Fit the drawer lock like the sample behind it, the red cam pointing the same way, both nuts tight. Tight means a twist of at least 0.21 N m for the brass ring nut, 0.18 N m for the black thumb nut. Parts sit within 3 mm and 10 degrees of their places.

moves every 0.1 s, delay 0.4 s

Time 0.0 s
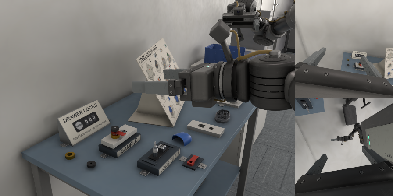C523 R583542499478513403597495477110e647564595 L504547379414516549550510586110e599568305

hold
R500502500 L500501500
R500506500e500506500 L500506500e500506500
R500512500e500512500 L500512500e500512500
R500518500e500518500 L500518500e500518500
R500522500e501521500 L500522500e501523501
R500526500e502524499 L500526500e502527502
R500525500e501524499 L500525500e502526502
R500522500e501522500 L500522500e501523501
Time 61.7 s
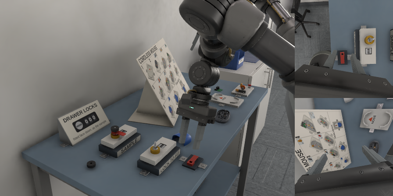C523 R563578543464592513589538476110e625513582 L533620429480594471429507570044e534515404

L500503500
L500502500
hold
hold
hold
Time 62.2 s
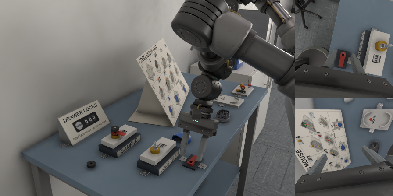C523 R563578543464592513589538476110e625513582 L535629429479593468417500556044e531523411

L500502500501500500490
L501505500
L501508500
L501509500
L500508500
L500506500
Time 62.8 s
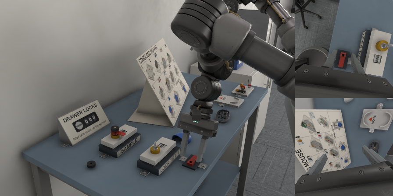C523 R563578543464592513589538476110e625513582 L535629429479593469417500556040e531523411

L500503500
hold
hold
L500500500500501500466
hold
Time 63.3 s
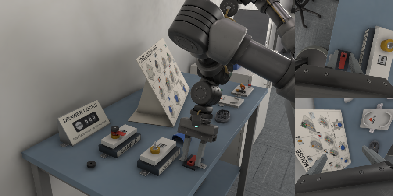C523 R563578543464592513589538476110e625513582 L535633429479593469417500556034e530527412

hold
hold
L500498500
L500493500
L500485500
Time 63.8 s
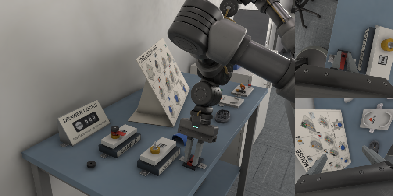C523 R563578543464592513589538476110e625513582 L535634429479593469418500557017e530527412

L498472500500504500500
L495461500500509500500e516466484
L489457501500519500500
L483459501500529500500
L478469502500538500500
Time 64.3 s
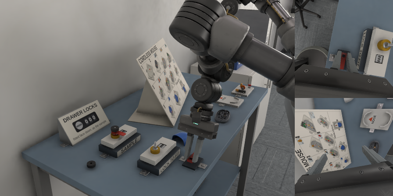C523 R563578543464592513589538476110e625513582 L535627429478593470419500558017e531522409

L476481503500542500500
L475492503500544500500e497502459
L475497503500545501500e494509455
L477500504500544501500e491516451
L478502504500544500500e491522449
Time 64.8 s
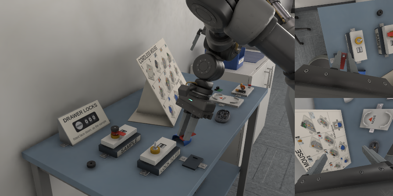C523 R563578543464592513589538476110e625513582 L527610430468593483453500588017e537509397

L480506503500540500500e492524453
L484508502501533501500e494524462
L490508502501522501500
L496506501500512501500
L499503501
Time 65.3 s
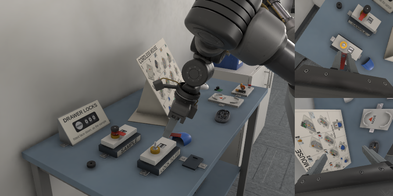C523 R563578543464592513589538476110e625513582 L514610432466593513535500594017e533518369

L500502500500503500500
L500502500
hold
L500500500
hold
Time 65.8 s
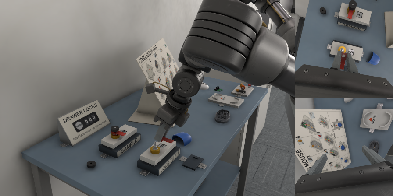C523 R563578543464592513589538476110e625513582 L511613433468593521555500583017e532523362

hold
hold
hold
L499500500
L497500501
